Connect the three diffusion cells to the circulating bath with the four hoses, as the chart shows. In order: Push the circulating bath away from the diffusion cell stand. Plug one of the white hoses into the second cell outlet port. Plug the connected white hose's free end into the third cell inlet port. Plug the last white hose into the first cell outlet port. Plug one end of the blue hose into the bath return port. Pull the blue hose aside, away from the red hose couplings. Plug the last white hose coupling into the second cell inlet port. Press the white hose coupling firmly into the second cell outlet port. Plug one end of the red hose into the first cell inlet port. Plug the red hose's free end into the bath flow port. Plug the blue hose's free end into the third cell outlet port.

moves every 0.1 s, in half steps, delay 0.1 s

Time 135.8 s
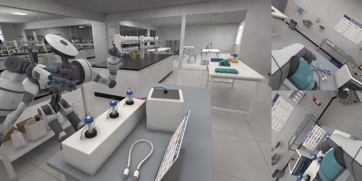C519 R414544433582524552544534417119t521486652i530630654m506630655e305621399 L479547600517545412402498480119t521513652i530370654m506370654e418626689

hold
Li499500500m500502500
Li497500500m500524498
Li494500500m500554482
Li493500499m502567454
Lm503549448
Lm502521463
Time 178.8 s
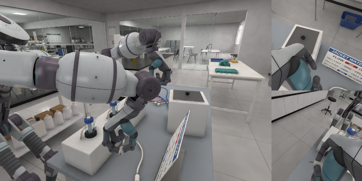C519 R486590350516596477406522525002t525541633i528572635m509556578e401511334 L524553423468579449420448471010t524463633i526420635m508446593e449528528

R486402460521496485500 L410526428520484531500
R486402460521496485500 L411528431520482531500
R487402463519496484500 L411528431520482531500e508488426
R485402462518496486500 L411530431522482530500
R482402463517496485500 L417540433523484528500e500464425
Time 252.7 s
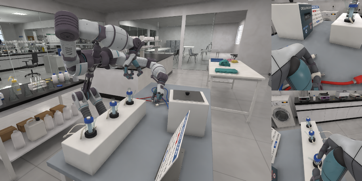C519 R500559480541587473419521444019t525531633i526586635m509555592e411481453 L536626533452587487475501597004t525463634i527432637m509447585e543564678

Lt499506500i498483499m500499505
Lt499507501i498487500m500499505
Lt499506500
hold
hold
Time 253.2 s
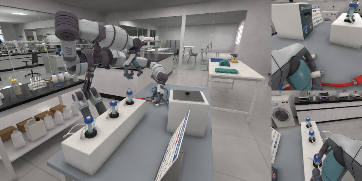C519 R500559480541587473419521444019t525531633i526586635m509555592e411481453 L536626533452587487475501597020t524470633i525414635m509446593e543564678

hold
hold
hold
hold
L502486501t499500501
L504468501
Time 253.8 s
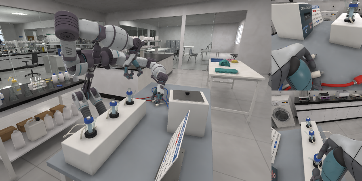C519 R500559480541587473419521444019t525531633i526586635m509555592e411481453 L536625533452587487475501597021t524471633i525414635m509446593e543564678

L514456503t500499500
L524456505e496508505
L532458506t500499499e489542500
L529470507t500499500e484568498
L528480507e480582492
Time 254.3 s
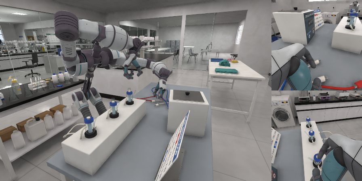C519 R500559480541587473419521444019t525531633i526586635m509555592e411481453 L542614535452587487475501597019t524470633i525414635m509446593e541570679

L524484505e476592484
L524484505502500501500e471608471
L520488504e467616459
L517492505e464610454
L511496504e475570466
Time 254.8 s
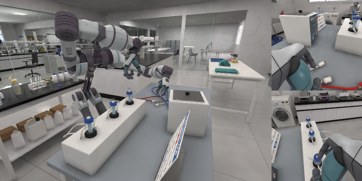C519 R500559480541587473419521444019t525531633i526586635m509555592e411481453 L548611536452587487475500597019t524469633i525414635m509446593e534597672

Le490528483
hold
hold
hold
L500500500499500502500
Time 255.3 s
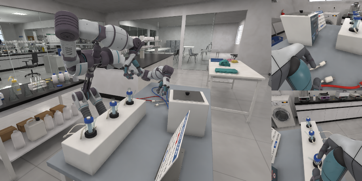C519 R500559480541587473419521444019t525531633i526586635m509555592e411481453 L548610537452587488475500597019t524469633i525414635m509446593e532600670

L493504497t500497500i500503500
L475514492t500498499i500502499
L459526488t500500499i500501500
L449538488t500501500i500501500
L451542487t501497499i501504499m500500498
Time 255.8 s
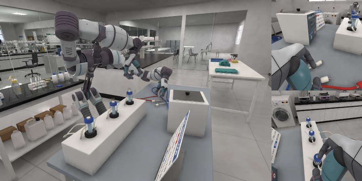C519 R500559480541587473419521444019t525531633i526586635m509555592e411481453 L543614535451586487475500597017t524468633i525416635m509446593e531602670

L465542491t500500501i500501500m499500500
L481538495t500499500i500501500
L492532499i500499501m500500501
L498520499
L500510500
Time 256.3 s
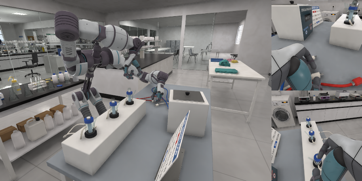C519 R500559480541587473419521444019t525531633i526586635m509555592e411481453 L536624533451586487475500597015t524467633i526417635m508446593e527606672

hold
hold
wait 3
L500498500
hold
hold
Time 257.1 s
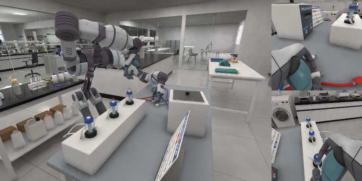C519 R500559480541587473419521444019t525531633i526586635m509555592e411481453 L536624533451586487475500597015t524467633i526417635m509446593e527606672

hold
L502502501
L501506503
L501510503
L500510500
L500510500
L500510500
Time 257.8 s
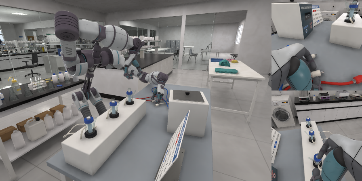C519 R500559480541587473419521444019t525531633i526586635m509555592e411481453 L536626534451586487475500597015t524467633i526417635m509446593e527607672

L500498500
Lt499500501
hold
hold
hold
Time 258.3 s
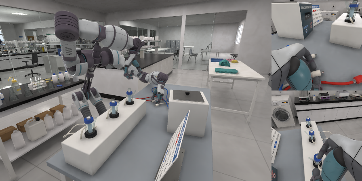C519 R500559480541587473419521444019t525531633i526586635m509555592e411481453 L536626533451586487475500597015t524467633i526417635m509446593e527607672

hold
L500502500t500497500i500503500
Lt500495500i500505500
Li500505500
Li501505500
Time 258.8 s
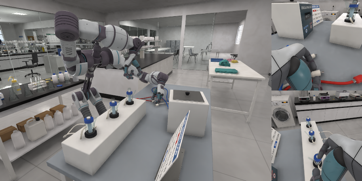C519 R500559480541587473419521444019t525531633i526586635m509555592e411481453 L536626534451586487475500597011t525464633i526420635m509446593e527607672

Li501505500
Lt500499500i501505500
Lt499498500i500505500
Lt499497500i500505500
Lt500496500i499500500
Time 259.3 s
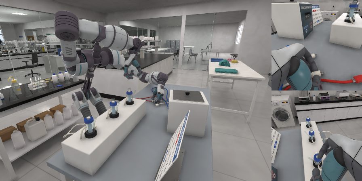C519 R500559480541587473419521444019t525531633i526586635m509555592e411481453 L536626534451586487475500597004t525461633i527427635m509446593e527607672

Lt500498499i501502499
Lt500493497i501507496m500500497
Lt501490495i502511494m500501496
Lt501489495i502512494
Lm500500496
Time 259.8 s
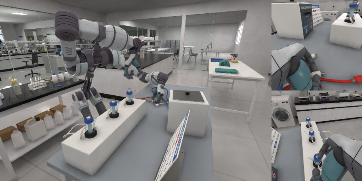C519 R500559480541587473419521444019t525531633i526586635m509555592e411481453 L536626534451586487475500597003t525460633i527428636m509446590e527607672

L500502500t500492497i502509496m500500496
Lt500495498i501506497m500500496
Lt500494498i501507497m500500496
Lt500493497i501508496m500500496
Lt500492497i502509496m500500496
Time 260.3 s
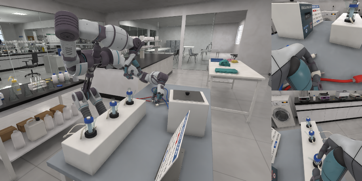C519 R500559480541587473419521444019t525531633i526586635m509555592e411481453 L536626534451586487475500597002t525460633i527428636m509446584e527607672

Lt500490496i502510495m500500497
Lt500489496i502511494m500499497
Lt501488495i502512493
Lm500498499
Lt500489495i502511494m500499500
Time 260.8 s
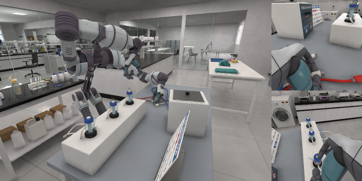C519 R500559480541587473419521444019t525531633i526586635m509555592e411481453 L536626534451586487475500597003t525460633i527429636m509445579e527607672

Lt500495497i501503496m500501505
L500502500500498500500t499503500i499493499m500499509
Lt500506501i499490499m500501512
Lt500508501i499489500m500501509
Lt499507501i499494500
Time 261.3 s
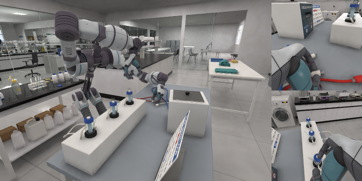C519 R500559480541587473419521444019t525531633i526586635m509555592e411481453 L536626534452586487474500597009t525462633i526421635m509445590e527607672

Lt499505500i500498500m500500502
Lt499504501
Li500501500
Lt499502501
hold
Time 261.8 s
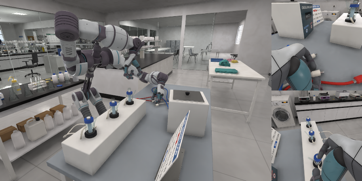C519 R500559480541587473419521444019t525531633i526586635m509555592e411481453 L536626534451586487474500597015t524467633i526417635m509446593e527607672

hold
Lt499501501
L500502500
hold
Lt499501501
Lt499500501
L500504500500502500500
L501508498
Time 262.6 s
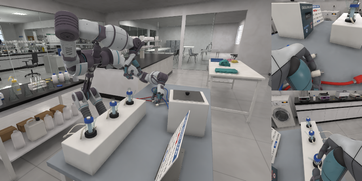C519 R500559480541587473419521444019t525531633i526586635m509555592e411481453 L536626534451586487474500597014t524467633i526418635m509446593e527607672

L501512498
L500500500
Lt498500501
hold
hold
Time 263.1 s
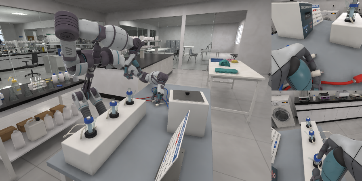C519 R500559480541587473419521444019t525531633i526586635m509555592e411481453 L536626534451587488475500597014t524466634i526418635m509446593e527606672

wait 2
L499502497t499498500i500502500
Lt500495500i501505501
L499502497
Li501505500
Li501506500
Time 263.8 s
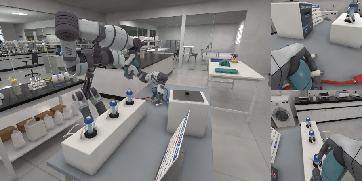C519 R500559480541587473419521444019t525531633i526586635m509555592e411481453 L536626534451587488475500597009t524463634i526422636m509446593e527607672

Li500506500
Lt499498500i500505500
Lt499496500i500505500
Lt499499500i500500499
Lt500496498i501505497m500500499
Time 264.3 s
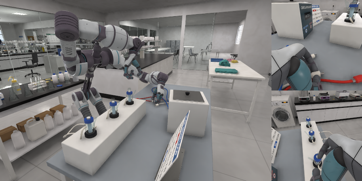C519 R500559480541587473419521444019t525531633i526586635m509555592e411481453 L536626533451587488475500597003t524461634i527429636m509446593e527607672

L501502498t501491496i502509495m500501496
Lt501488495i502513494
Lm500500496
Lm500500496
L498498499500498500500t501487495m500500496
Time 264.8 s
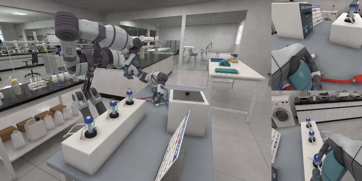C519 R500559480541587473419521444019t525531633i526586635m509555592e411481453 L536626533451587488475500597003t525461633i527429636m509446589e527607672

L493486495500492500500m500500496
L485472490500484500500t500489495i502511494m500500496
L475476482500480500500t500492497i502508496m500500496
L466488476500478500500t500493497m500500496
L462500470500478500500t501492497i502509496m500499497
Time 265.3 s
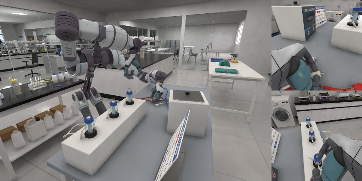C519 R500559480541587473419521444019t525531633i526586635m509555592e411481453 L533622531453586483466500594002t524460634i527429636m509446582e527606672

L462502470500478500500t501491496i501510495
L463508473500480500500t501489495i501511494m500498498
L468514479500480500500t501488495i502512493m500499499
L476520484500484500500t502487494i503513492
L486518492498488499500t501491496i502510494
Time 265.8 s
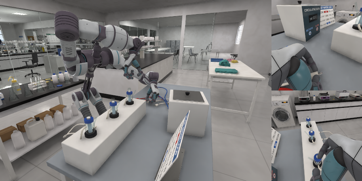C519 R500559480541587473419521445019t525531633i526586635m509555592e411481453 L523624523457586474447499585003t524460634i527429637m509444579e523613669

L495512496t501494497i501507496
L498504499
hold
hold
hold
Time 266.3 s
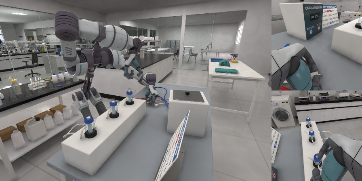C519 R500559480541587473419521444019t525531633i526586635m509555592e411481453 L522625522458586472444500583004t524461634i527429637m509444579e522614670

hold
L498504499500498500500
hold
hold
Lt501492497i502508496
